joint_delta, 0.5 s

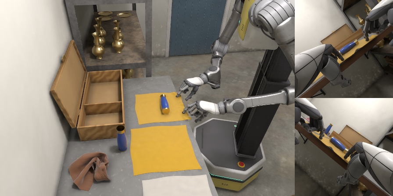R joints 15 9 -85 89 -58 -51 86, 380 202 -12, 47 33 -82, 67 47 58, 46, tips 12 9 134, 16 94 135, 7 47 80, -11 44 71. L joints -45 8 -5 117 -24 0 31, 325 355 -11, 58 5 -82, -81 -7 -58, 46, tips 12 -9 134, 16 -94 136, 7 -47 80, -11 -44 71. Torso joints 788. Base. Camera 365 1200 742, 18 -77 -61, -98 -22 0

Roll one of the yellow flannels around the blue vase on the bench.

R499498500499509499493495t500507500i500497500m500500499r500500500 L500501498499500496500493t501491500i500499500m500500499r500500500 B500500500
